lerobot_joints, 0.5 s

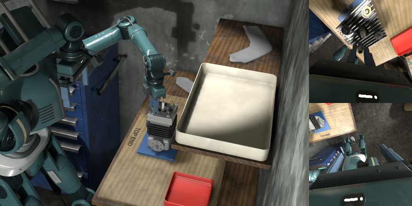R joints 164 32 -117 88 -31 110 -128, 311 -167 527, 0 0 -100, 0 -100 0, 110. L joints 112 50 -105 106 -76 88 -86, 442 223 222, 1 -1 -100, 65 -76 1, 22. Torso joints 420. Base. Camera 799 -1071 1240, -21 77 -60, 96 29 3
{"right_j1.pos": 163.8, "right_j2.pos": 32.0, "right_j3.pos": -116.9, "right_j4.pos": 88.5, "right_j5.pos": -30.8, "right_j6.pos": 110.4, "right_j7.pos": -127.6, "right_grip.pos": 100, "left_j1.pos": 112.3, "left_j2.pos": 50.5, "left_j3.pos": -104.6, "left_j4.pos": 106.2, "left_j5.pos": -75.7, "left_j6.pos": 88.3, "left_j7.pos": -85.6, "left_grip.pos": 20, "t1.pos": 420.1, "forward.pos": 0.0, "left.pos": 0.0, "turn_left.pos": 0.0}

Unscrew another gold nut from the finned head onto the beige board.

{"right_j1.pos": 163.8, "right_j2.pos": 32.2, "right_j3.pos": -116.9, "right_j4.pos": 89.0, "right_j5.pos": -30.8, "right_j6.pos": 110.1, "right_j7.pos": -127.5, "right_grip.pos": 100, "left_j1.pos": 109.1, "left_j2.pos": 50.8, "left_j3.pos": -101.0, "left_j4.pos": 106.3, "left_j5.pos": -77.5, "left_j6.pos": 90.1, "left_j7.pos": -147.6, "left_grip.pos": 20, "t1.pos": 422.1, "forward.pos": 0.0, "left.pos": -0.1, "turn_left.pos": 0.0}
